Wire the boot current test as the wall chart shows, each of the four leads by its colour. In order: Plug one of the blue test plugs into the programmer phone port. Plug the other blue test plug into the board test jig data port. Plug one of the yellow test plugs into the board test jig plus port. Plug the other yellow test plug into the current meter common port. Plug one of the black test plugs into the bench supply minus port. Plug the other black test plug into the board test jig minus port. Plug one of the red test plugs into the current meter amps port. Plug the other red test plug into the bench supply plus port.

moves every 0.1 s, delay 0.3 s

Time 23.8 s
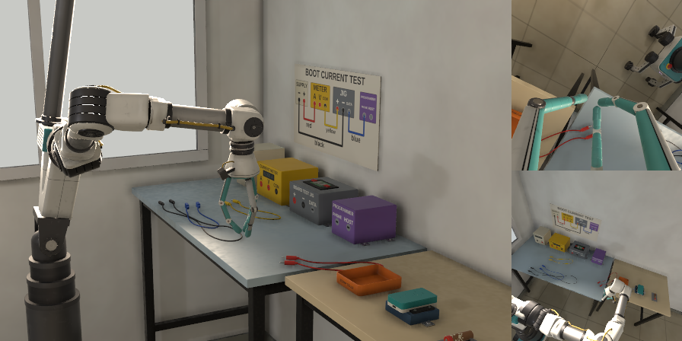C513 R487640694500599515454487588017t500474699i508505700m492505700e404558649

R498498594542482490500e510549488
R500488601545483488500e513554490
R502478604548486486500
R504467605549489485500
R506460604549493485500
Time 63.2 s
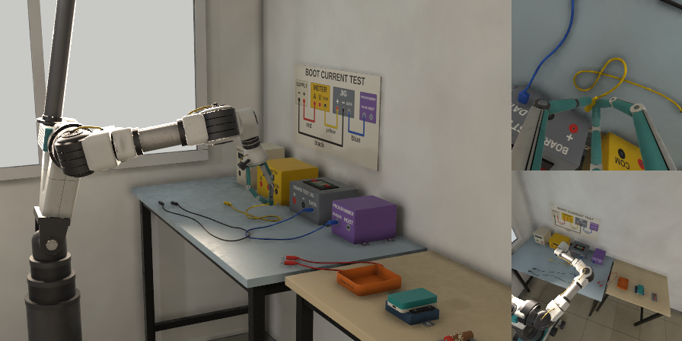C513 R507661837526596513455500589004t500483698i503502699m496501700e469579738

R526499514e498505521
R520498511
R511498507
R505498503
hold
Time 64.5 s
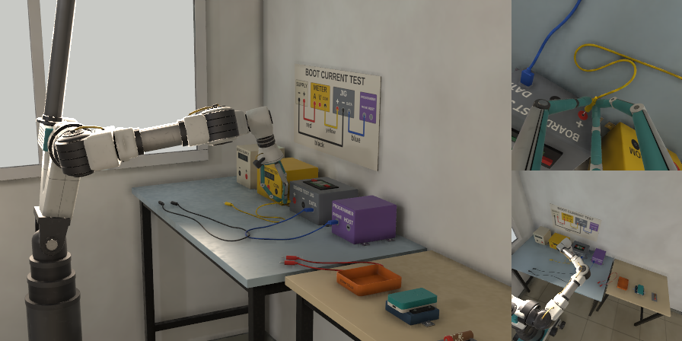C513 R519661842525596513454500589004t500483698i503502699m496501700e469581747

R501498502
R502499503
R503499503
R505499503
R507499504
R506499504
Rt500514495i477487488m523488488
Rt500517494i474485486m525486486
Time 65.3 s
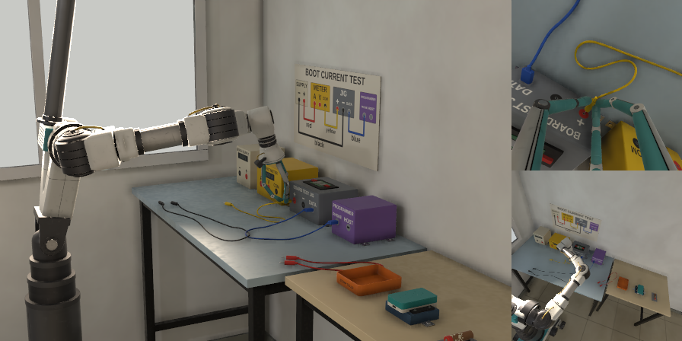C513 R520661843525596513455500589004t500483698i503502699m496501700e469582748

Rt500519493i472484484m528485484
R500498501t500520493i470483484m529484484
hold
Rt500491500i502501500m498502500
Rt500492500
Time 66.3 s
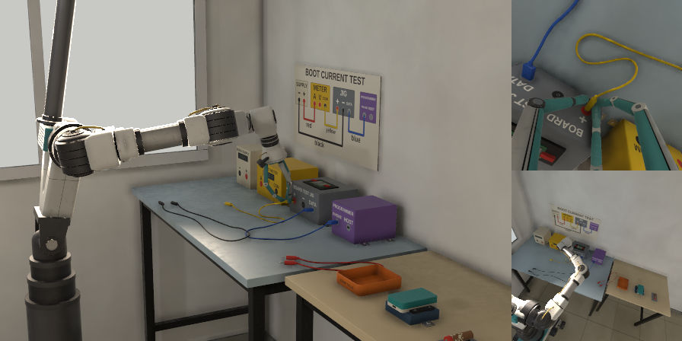C513 R522661844525596513455500589012t500476697i506503700m494503699e468582749

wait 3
R495500499502501497500
R490501497503502495500
R487502495504503493500
R487502494503503493500
R490501497502502495500
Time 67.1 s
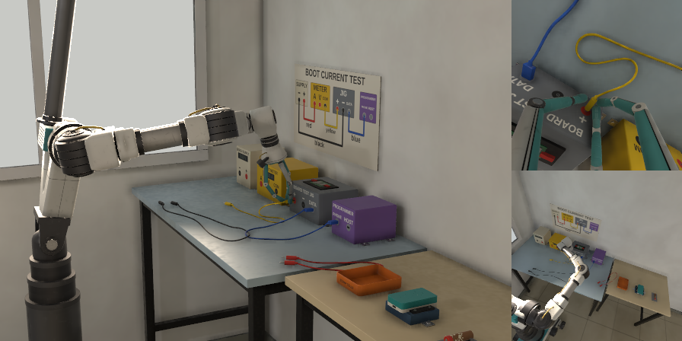C513 R522661844527595514455500589014t500474699i506503700m494503699e469582747

hold
R496499500501501499500
hold
R498499500
hold
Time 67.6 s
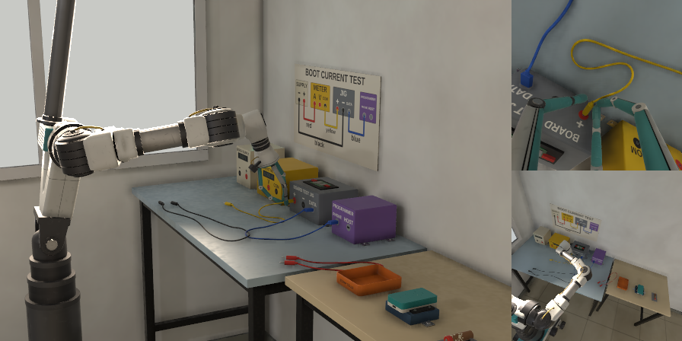C513 R519662843534593516458500591014t500474699i505503699m494503699e469582743

R499499500t500502500i498499500m502499500
Rt500504500i496497500m504498500
hold
R499499499t500504501i495497500m505498500
R500500499499500500500t500504500i494497499m506498499
Rt500504500m507498499
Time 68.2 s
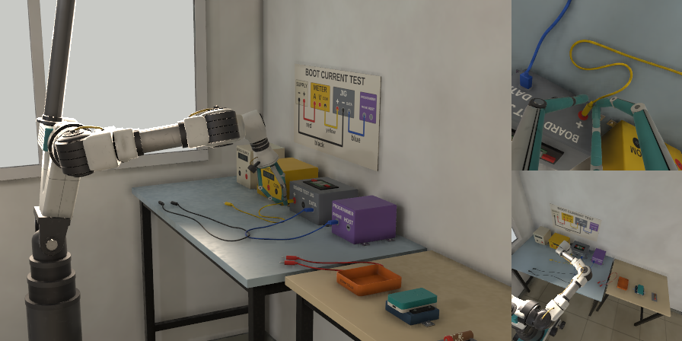C513 R518662843534593516458499591010t500477699i505502700m495502700e469582743

Rt500505500
Rt500504500
Rt500501500m506498498
R500498501t500507498i485493494m514493494
R502497502t500510496i482491492m517491492
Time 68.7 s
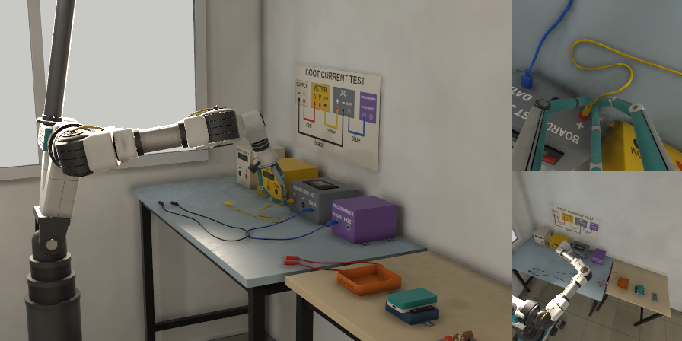C513 R518662842534593516458500591005t500483700i505502701m496501701e469582743

R504497502
R505497503t500509497i480491492m516492493e499499505
R505498503500500499500t500511497i477490490m518491492
Rt500513496i475488488m520489490
Rt500515495i472487486m523488488
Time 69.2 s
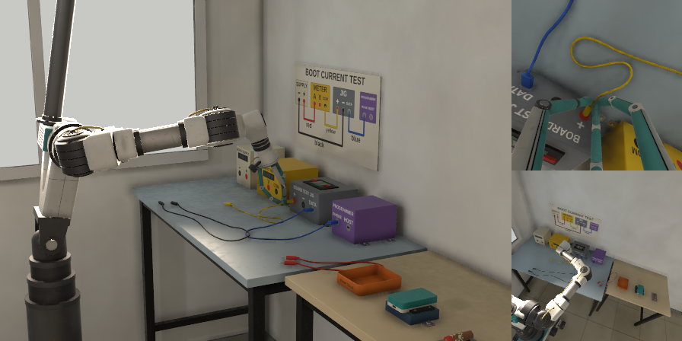C513 R519662842533593515458500591002t500485698i506500701m499500700e469582743

Rt500516494i469486484m525487486
Rt500518494i467485483m527485485
Rt500518494
hold
hold
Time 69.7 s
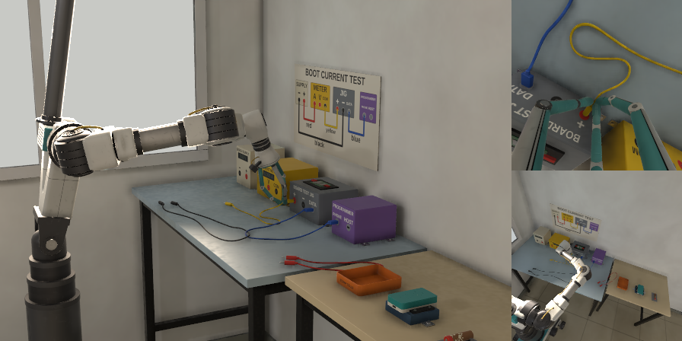C513 R519662843533593515458500591001t500486698i506500701m500499699e469581744

R504497502
R505497503
R506497504
R507497504
R508497504
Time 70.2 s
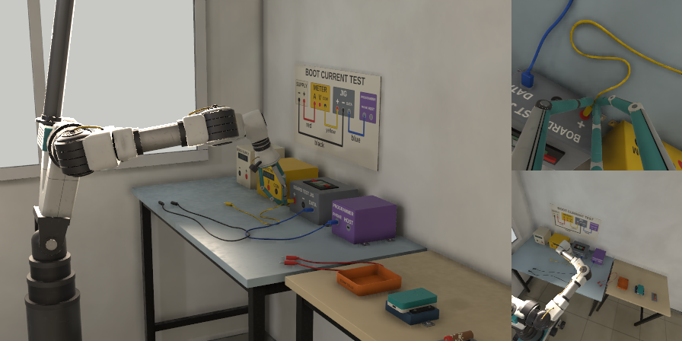C513 R519662843533593515458500591001t500486698i506499701m500500699e469581744

R509497504
hold
hold
hold
R500498500
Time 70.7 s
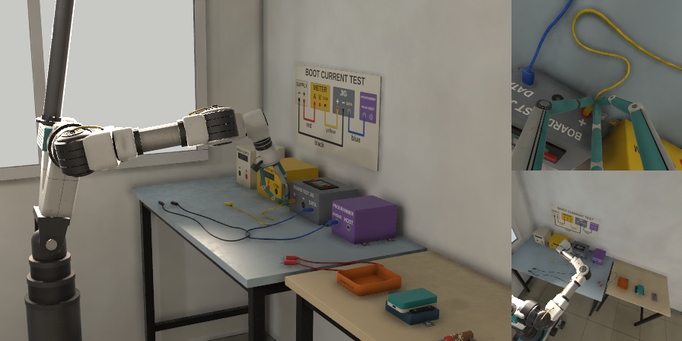C513 R521661843533593515458500591001t500486698i506499701m500500699e469581745

R495499498
R494499498
R495499498
Rt500515495i471487485m523487488
Rt500517494i468486484m526486486
Ri467485483m527485485
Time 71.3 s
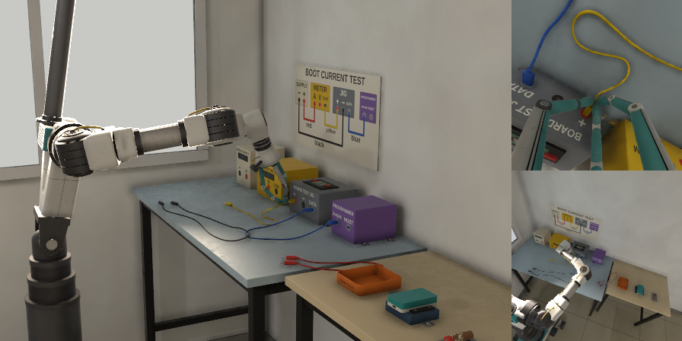C513 R520661843534593515458500591001t500486698i506499701m500499700e469581744

Rt500518494
Rt500493500i497503498m497502499
Rt500494499i500504499m495504500
hold
Rt500492500i500501499
Rt500494502
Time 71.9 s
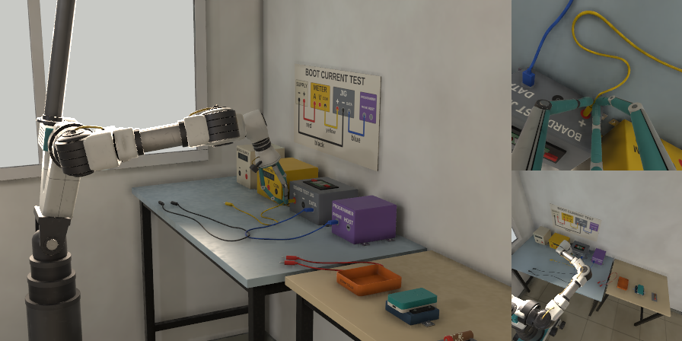C513 R520662843534593515458500591006t500482698i505502701m496501699e469581743

Rt500495502
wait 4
R496492500
R492485499500499500500
R485475498500494500500
R478471499500488501500
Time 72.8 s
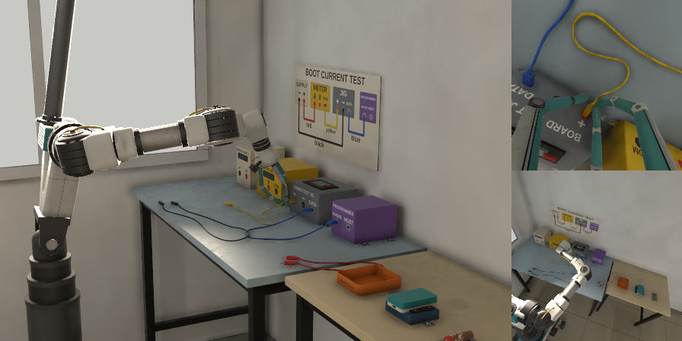C513 R519661842534593515458500591014t500474699i506503700m494503700e469581743

R472473503500477501500e499487483
R467479508500467502500
R462486512500459503500
R461490514499455503500
R460491515499453503500
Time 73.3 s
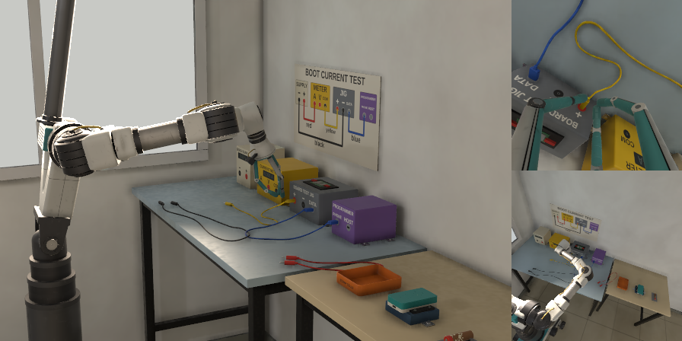C513 R513653843531593520445500584014t500474699i506503700m494503700e469576738

R460493516499452503500e501506501
R462496518499452503500
R465499520498452502500
R467503522498452502500
R470507523498452502500
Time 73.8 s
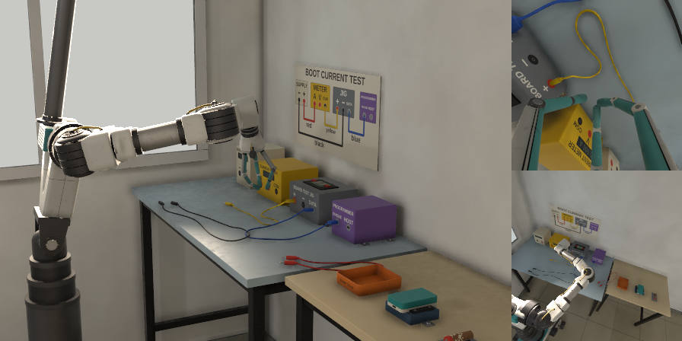C513 R497650849511594532407498538014t500474699i506503700m494503700e469578736

R471510524498452502500e497516540
R472510525497452501500
R472510526497453500500
R473510524497456500500
R478509520498463500500
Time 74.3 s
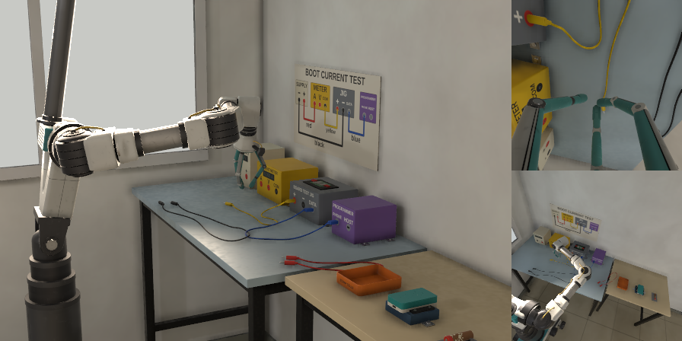C513 R484652857488595529403495475014t500474699i506503700m494503700e469583749

R483506515499472500500
R489503509499483500500
hold
R497500502500497500500
hold
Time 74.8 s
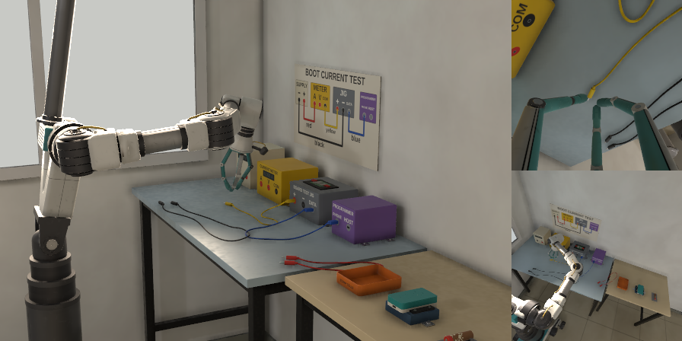C513 R474656865475596516428493431014t500474699i506503700m494503700e465588765

hold
R499499500
R498501500
R498512501e500505502
R497525502e500511503
R497535502
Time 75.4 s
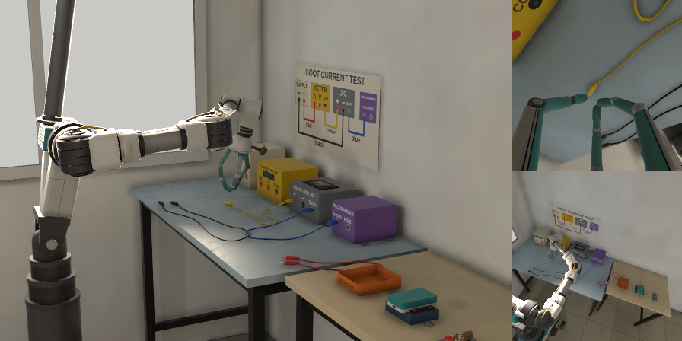C513 R474656865475596515432493427014t500474699i506503700m494503700e465588766

R497538502
R498531501500500499500
R498522500
R499512500
hold
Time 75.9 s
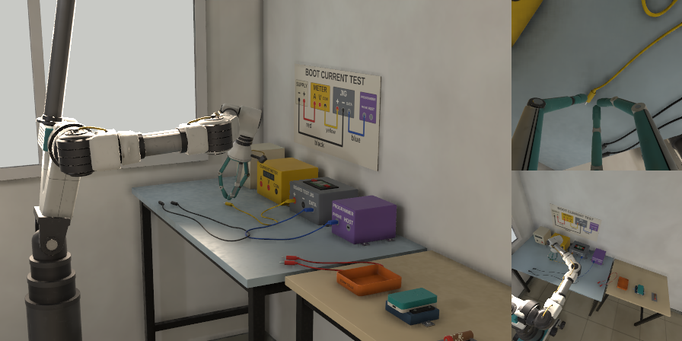C513 R473666866474596515431493428014t500474699i506503700m494503700e465594766

Rt500499501
Ri500500499
Rt500498501i501500499
Rt500497502
R498502500t500502500i498499500m503498499
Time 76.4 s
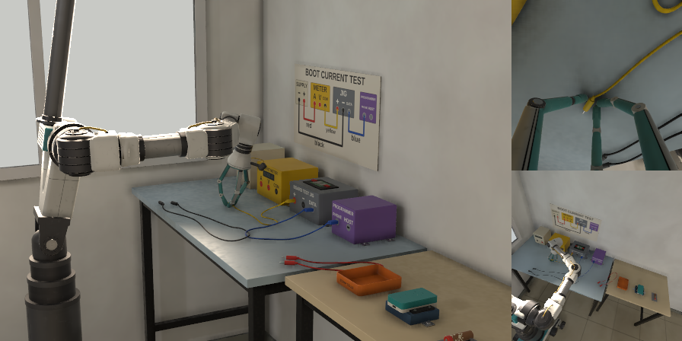C513 R473670866475596515431494427013t500475699i506503699m494503700e465595766

Rt500505500i497498501m504498500
Rt500506500
Ri496499500
Rt500505500i497499500
Rt500505498i493497497m509496496
Rt500513495i482490491m520490490
Rt500520492i472484485m529484484
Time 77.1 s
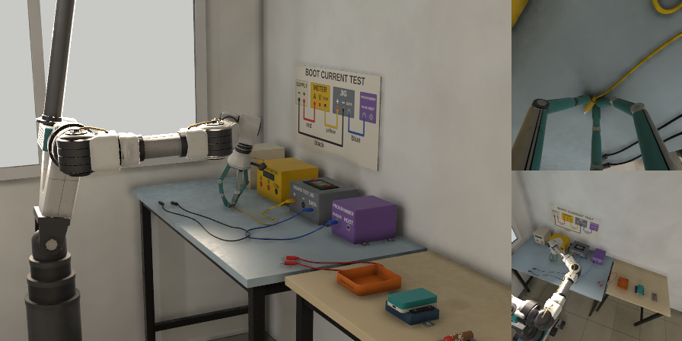C513 R473670866476596515431494428008t500479700i505502700m495502701e465595766

Rt500522492i471484484m531483483
hold
Rt500520493
R498500500
R498497500
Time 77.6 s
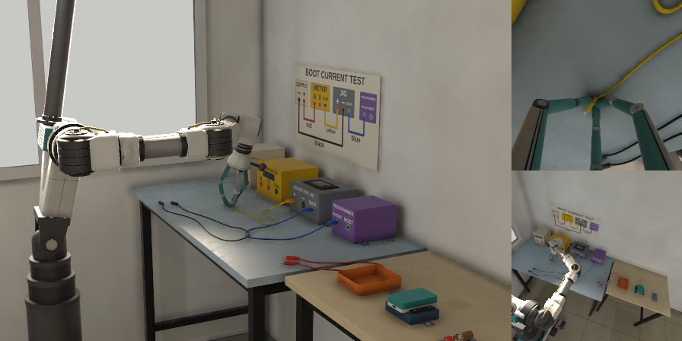C513 R473671866475596515431494428004t500483698i503501699m496501700e465595766

R498492500
R498481500499501500500
R499468500500503500500t500513496i479489490m522488489e500484500
R500461500500509500500m522489489e500477495
R502461499500516500500
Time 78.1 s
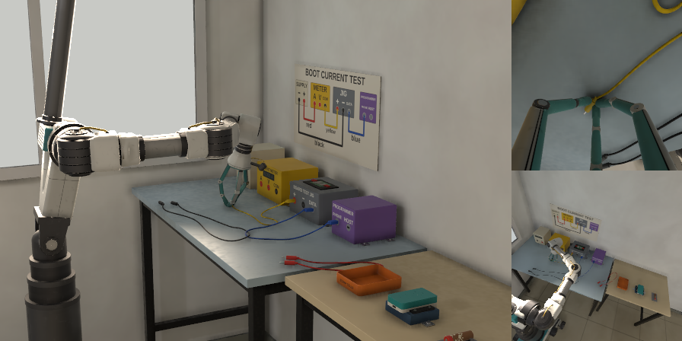C513 R473670866475596515431493427003t500483698i503501699m496501700e465595766

R504469498500527499500
R505477498501536499500
R506484498501543499500e506484474
R506487498501546499500e504482476
R506488499501547499500e502480481
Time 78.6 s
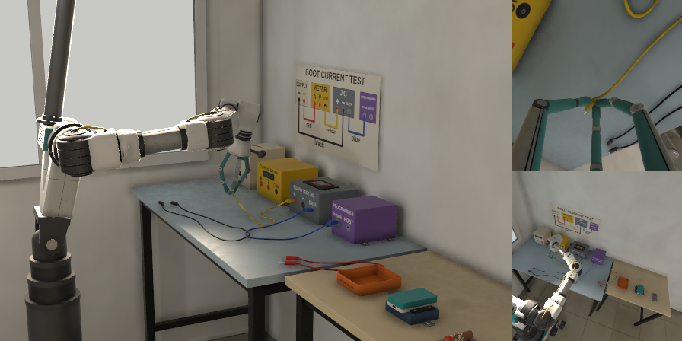C513 R474657866479596519419494442004t500483698i504502699m496501700e466586761

R505490499501548498500t500514496i478488489m524488488e500480486
R506492500500548498500e498482492
R506495500500548498500t500513496i479489489m522488489e496481499
R506497501500548499500t500516495i476487488m525487487
R506499501500548498500t500513496i479489490m522488489
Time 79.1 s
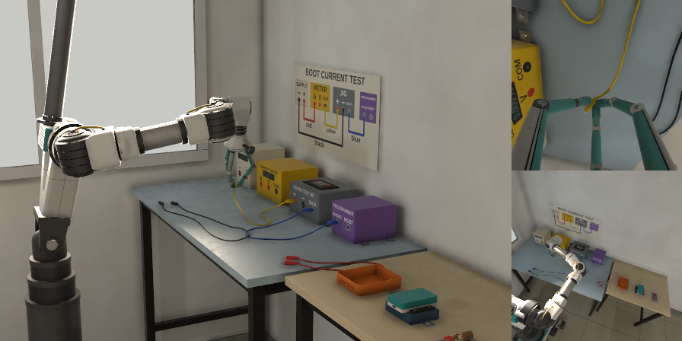C513 R478652865496596528400496499004t500483698i504501699m496501700e467578754

R506500502500548498500t500514496i478488489m523488488
R506501502499547498500t500513496i479489490m522489489e490487523
R508504503499545498500
R511507505499540499500
R516515507499530499500
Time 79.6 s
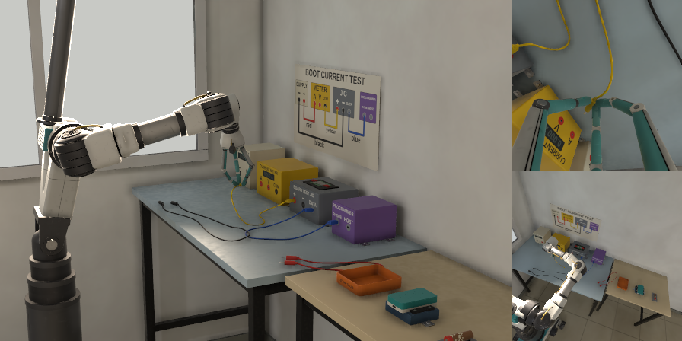C513 R483652865516596524419498559004t500483698i504501699m496501700e464572758

R520521509500520499500
R519523509
R515518507
R509512504
hold
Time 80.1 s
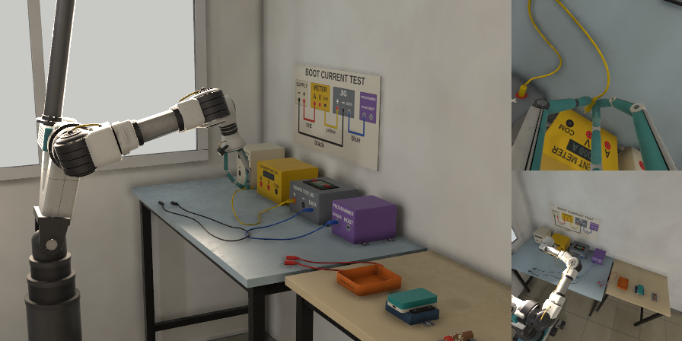C513 R489657867525596513453500588004t500483698i504501699m496501700e462574767

hold
hold
R498499501
hold
hold
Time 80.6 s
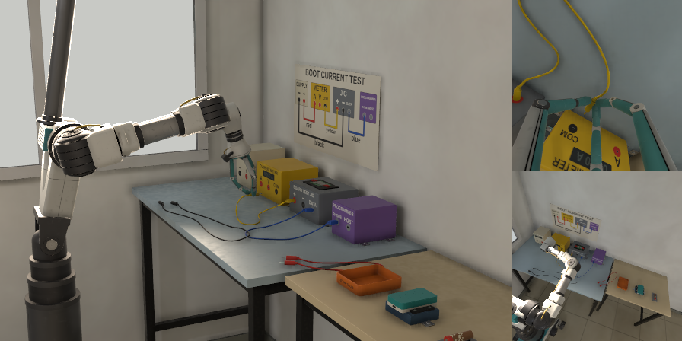C513 R493661868526596513455500589004t500483698i504501699m496501700e462576768

hold
R506499504500501500500
R514498507
R523498511500502500500e494507518
R527498514
R525498513
R519498510
R512498506
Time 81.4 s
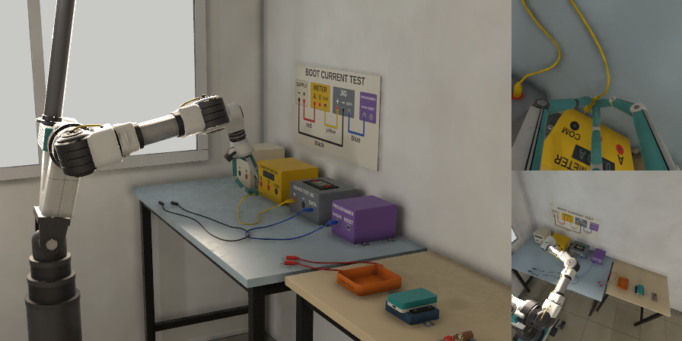C513 R497661870526596513456500590004t500483698i504501699m496501700e461578772

hold
hold
hold
hold
R501499500
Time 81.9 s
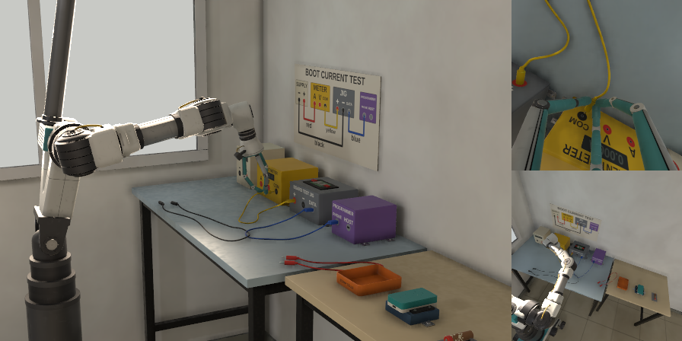C513 R504661873526596513456500590004t500483698i504501699m496501700e459580776

R502499501
R504499501
R504499502
R506499503
R507499504
R505499504
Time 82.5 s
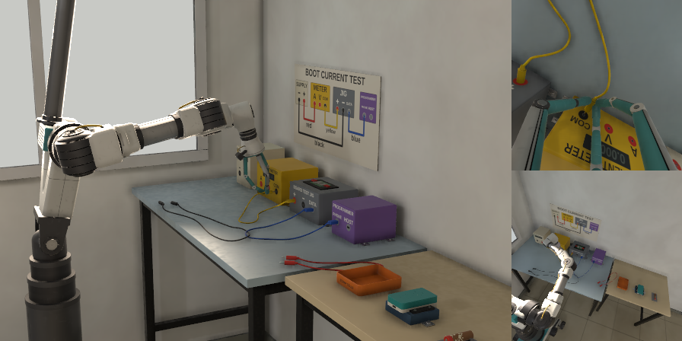C513 R505661874526596513457500590004t500483698i504501699m496501700e459580776

Rt500514495i477488488m523488488
Rt500517494i474486486m526486486
Rt500519493i472485484m528485484
Rt500520493i471484483m530484483
hold
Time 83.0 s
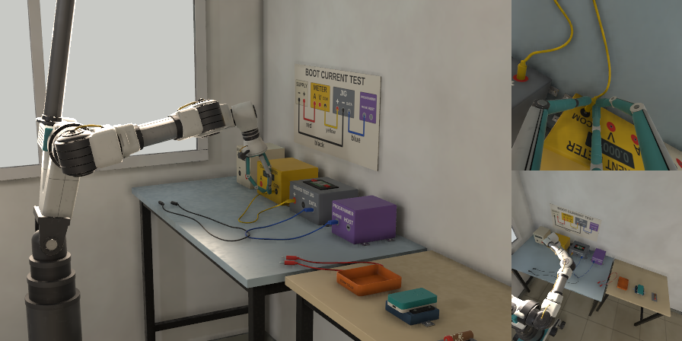C513 R507661874526596512457500590004t500483698i504501699m497501699e458581778

Rt500491500i502502500m498502500
Rt500492499
Rt500493499i501502500m498502500
Rt500494501
Rt500497502
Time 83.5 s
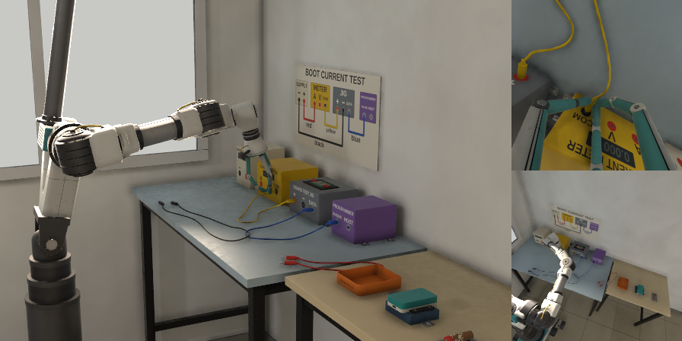C513 R507661875526596513457500590007t500480697i505501699m496501699e458581778

Rt500499502
hold
Rt500501501
hold
hold
hold
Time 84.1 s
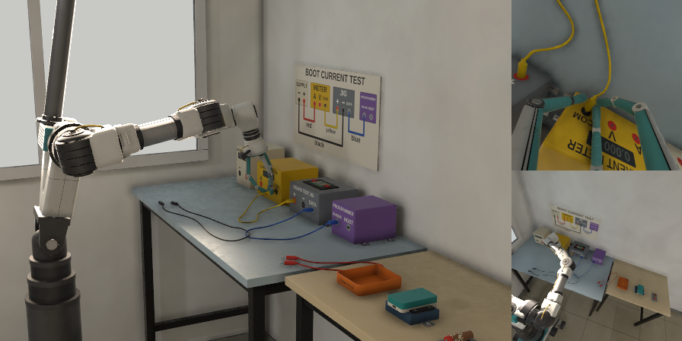C513 R507661875526596513457500590014t500474699i506503699m494503700e458581778

R495500499501501497500
R491501497502502495500
R488502495503502493500
R488502494503502493500e506493486
R491502495e504495490
Re501496496
hold
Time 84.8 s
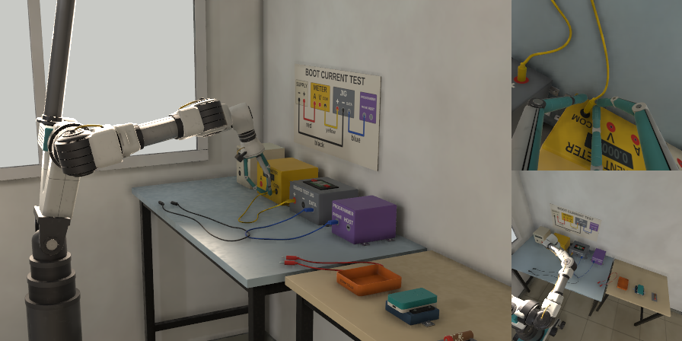C513 R505661874532594515458500591014t500474699i506503699m494503700e460579774

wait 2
R498499500
Rt500502500i498499500m503499500
Rt500505500i496497500m505498500
Rm505497500
Rt500505500i495497500m506497499
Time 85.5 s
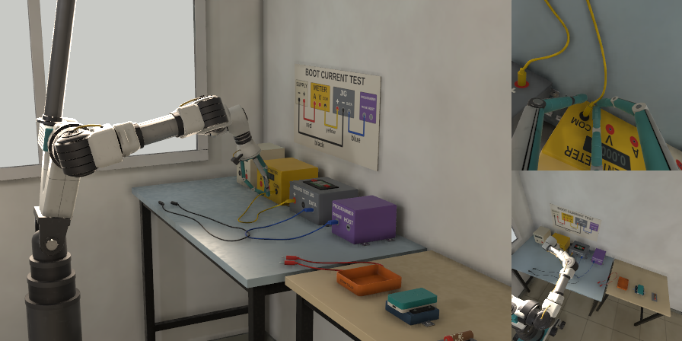C513 R504662873534593515459500591014t500474699i506504699m494503700e460578773

R499499499500499500500t500505500i494497499m506497499
Rt500505500i493497499
Rt500505500
Rt500504499i490496496m510496496
Rt500510497i483491492m517491492
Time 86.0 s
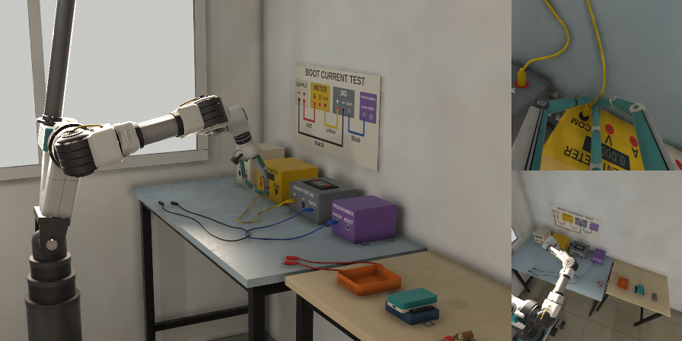C513 R504662873534593515459500591006t500481699i505501701m496501701e460578773

R500498501i482491492m518491492
R501497503t500510497
R503497504i481492492
R504497504t500511496i478491490m519491491
R505498503t500513495i475489488m522490489
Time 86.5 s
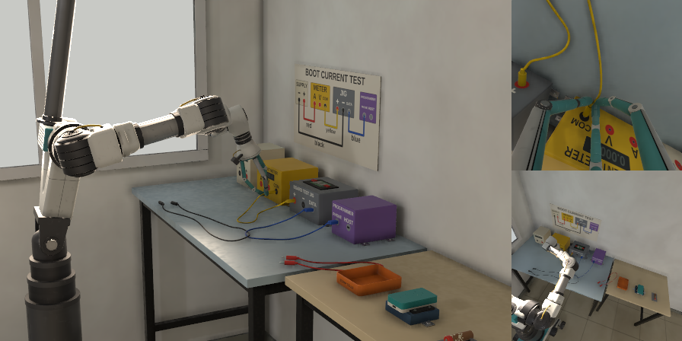C513 R504662873534593515458500591003t500484699i505500701m498499700e460578772

Rt500515495i473488487m524488488
Rt500517494i470486485m526486486
Rt500519493i468485483m528485484
hold
hold
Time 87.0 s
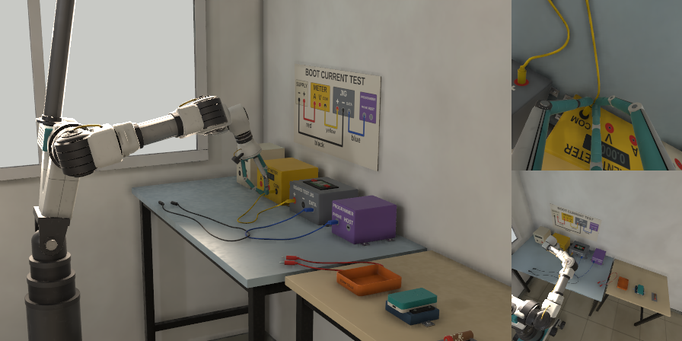C513 R505661874533593515458500591002t500486698i506499701m499500700e460578774

R504499501
R505499502
R507498502
R508498503
R509498503
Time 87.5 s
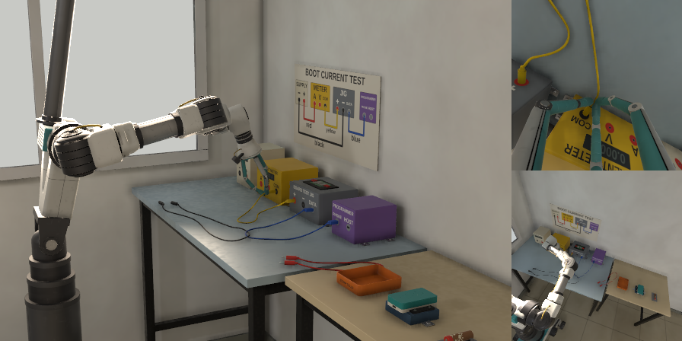C513 R505661874533593515458500591001t500486698i506499701m499499700e460578774

R509498503
hold
hold
hold
R499498500
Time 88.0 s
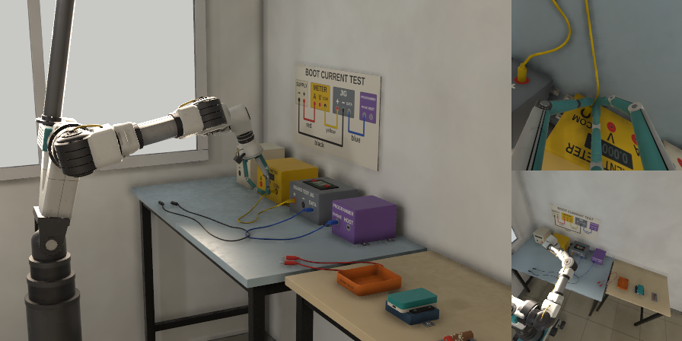C513 R506661874533593515458500591001t500486698i506499701m500499700e460579775

R495499498
R494499498
R494499498
Rt500515495i471487486m524487487
Rt500517494i469486484m527486485
Rt500518493i468485483m528485484
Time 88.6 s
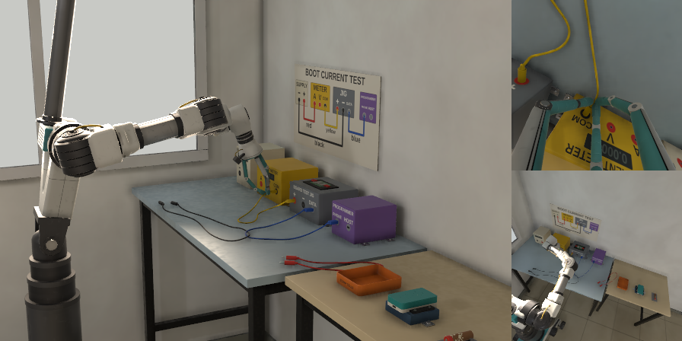C513 R506662874534593515458500591001t500486698i506499701m499499700e460579773

hold
Rt500493500i498503498m499502499
Ri501504499m496504500
Rt500493500i501504499
Rt500491500
Rt500494501
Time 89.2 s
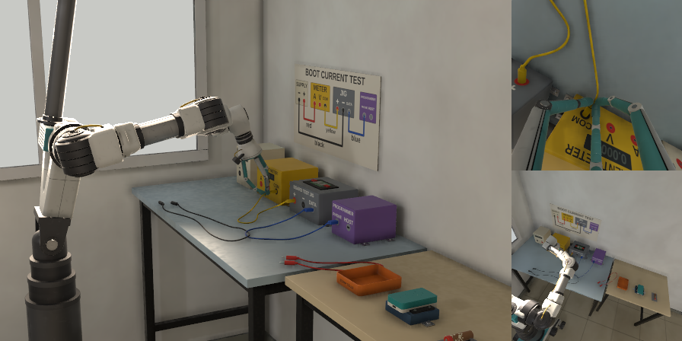C513 R505662874534593516458500591002t500486698i505499701m497499700e460578773

hold
hold
Rt500500501
hold
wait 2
R496492499
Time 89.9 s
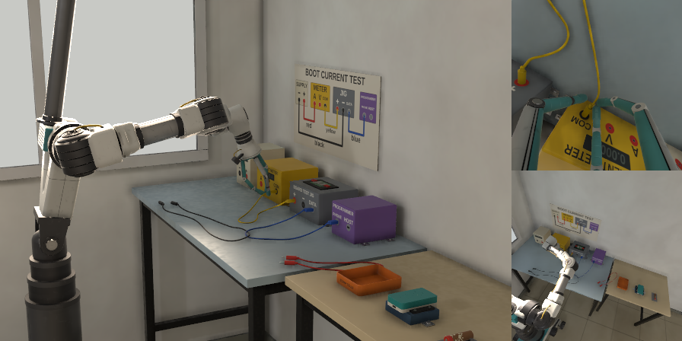C513 R505661873534593515458500591014t500473700i506503700m494503700e460578773

R492485497500499500500
R483475491500494500500
R472469484500488501500e506477470
R458470475500477501500e511477455
R447475467500468502500e513479442
R438481461500460503500e514487437
R434484458499456503500e512492435
